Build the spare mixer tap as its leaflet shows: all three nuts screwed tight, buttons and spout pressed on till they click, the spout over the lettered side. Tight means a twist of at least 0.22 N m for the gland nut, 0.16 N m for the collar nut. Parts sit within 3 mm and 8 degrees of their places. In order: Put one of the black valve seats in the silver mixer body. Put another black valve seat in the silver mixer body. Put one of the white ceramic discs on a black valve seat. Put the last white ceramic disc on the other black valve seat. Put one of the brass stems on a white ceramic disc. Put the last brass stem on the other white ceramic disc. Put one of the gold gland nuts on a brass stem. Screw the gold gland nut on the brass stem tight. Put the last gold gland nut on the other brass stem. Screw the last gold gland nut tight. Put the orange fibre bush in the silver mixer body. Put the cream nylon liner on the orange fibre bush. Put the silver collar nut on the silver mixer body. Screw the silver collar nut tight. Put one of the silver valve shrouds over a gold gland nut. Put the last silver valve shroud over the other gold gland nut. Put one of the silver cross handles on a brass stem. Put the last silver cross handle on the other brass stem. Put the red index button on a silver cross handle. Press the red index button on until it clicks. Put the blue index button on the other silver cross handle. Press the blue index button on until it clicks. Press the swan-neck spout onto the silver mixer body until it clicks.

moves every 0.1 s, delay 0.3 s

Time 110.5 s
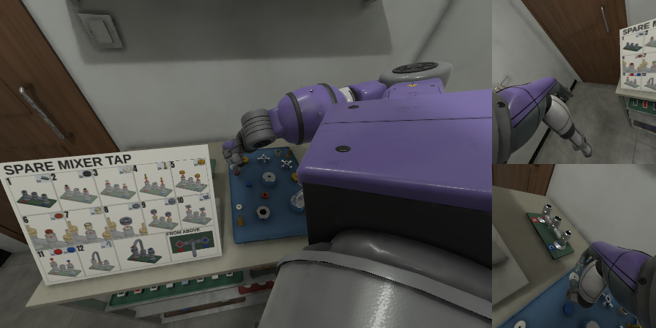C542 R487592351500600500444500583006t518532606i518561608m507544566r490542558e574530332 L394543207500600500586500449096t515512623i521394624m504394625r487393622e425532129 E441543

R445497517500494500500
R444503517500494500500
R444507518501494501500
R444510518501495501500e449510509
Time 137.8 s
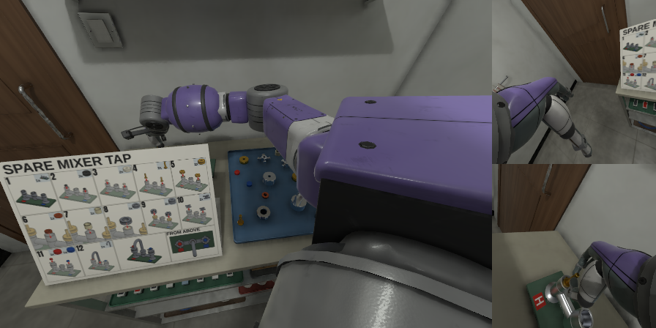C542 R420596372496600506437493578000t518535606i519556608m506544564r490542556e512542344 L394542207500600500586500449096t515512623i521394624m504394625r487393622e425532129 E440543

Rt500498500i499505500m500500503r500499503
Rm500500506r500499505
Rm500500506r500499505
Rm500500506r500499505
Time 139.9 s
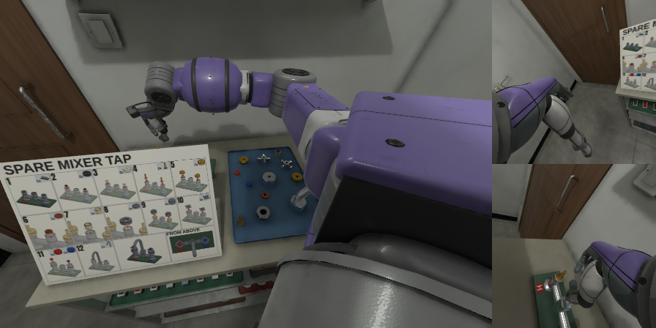C542 R430576363495600505421493561009t517530606i518564608m507544574r490540566e526535346 L394543207500600500586500449096t515512623i521394624m504394625r487393622e425532129 E440543

R539472470499481498500
R539475470499481499500
R541478469499481499500
R541481468499481498500
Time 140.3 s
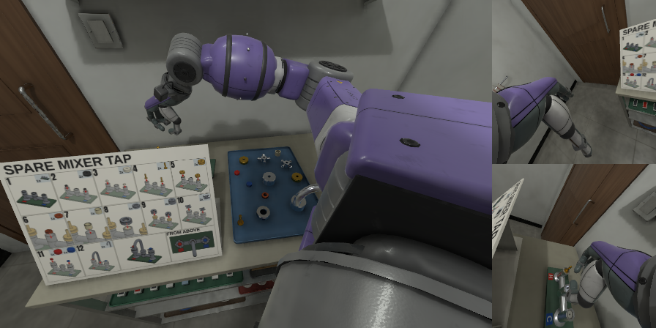C542 R445564352496600504408494538009t517530606i518564608m507544574r490540566e542532345 L394543207500600500586500449096t515512623i521394624m504394625r487393622e425532129 E440543

R543484467499481498500
R543488467499482498500
R543493466499482499500e536502482
R544498466499482499500e536506478
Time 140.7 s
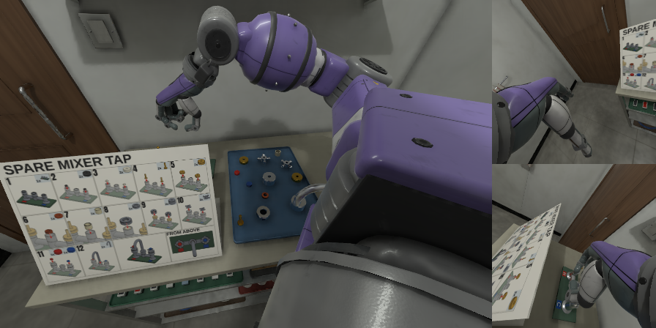C542 R462555339496600503401495513009t517530606i518564608m507544574r490540566e557530341 L394543207500600500586500449096t515512623i521394624m504394625r487393622e425532129 E440543

R542508468499481499500e535510476
R538519471499481498500e533508474
R529527477499482498500e527506477
R522533482499482498500e520504481
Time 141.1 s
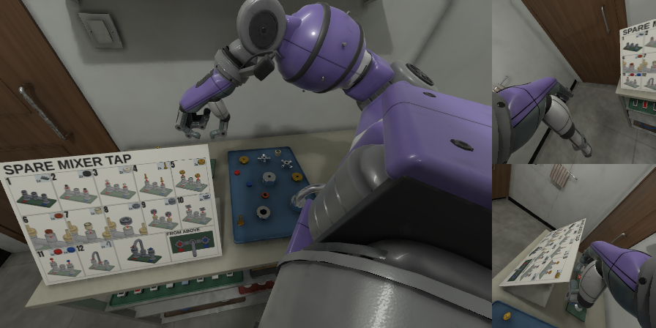C542 R480553325496600503401496487009t517530606i518564608m507544574r490540566e573531333 L394543207500600500586500449096t515512623i521394624m504394625r487393622e425532129 E441543

R516536488499481499500e512504487
R512539491499481498500e508503493
R509541493499481499500e501501498
R507545495500481499500e496500503
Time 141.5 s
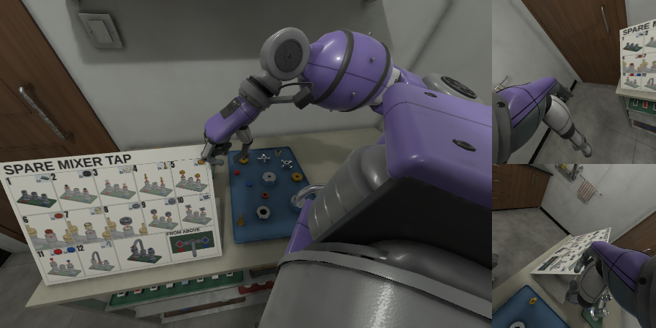C542 R491564316497600502407498462009t517530606i518564608m507544574r490540566e584534323 L394542207500600500586500449096t515512623i521394624m504394625r487393622e425532129 E440543

R504550497500481499500e491499509
R502551498500482499500e485499514
R502554499500482499500
R501550500500484499500
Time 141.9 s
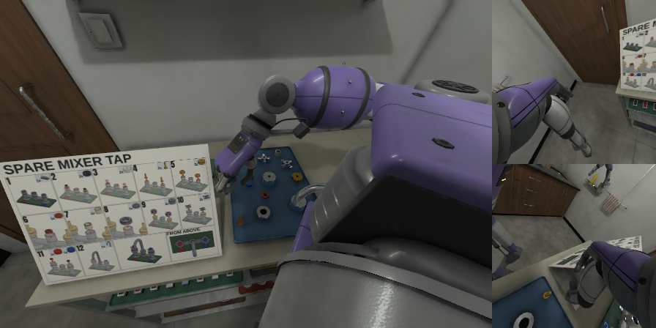C542 R495582313499600500421499438009t517530606i518564608m507544574r490540566e586535322 L394542207500600500586500449096t515512623i521394624m504394625r487393622e425532129 E441543

R500538500501488500500
R500525500501493500500
R500512500
R500505500
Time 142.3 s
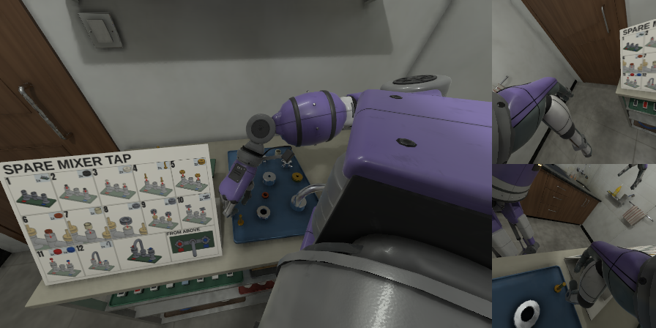C542 R495604313500600500439500421009t517530606i518564608m507544574r490540566e577534330 L394542207500600500586500449096t515512623i521394624m504394625r487393622e425532129 E440543

R500501500
hold
hold
R500506500
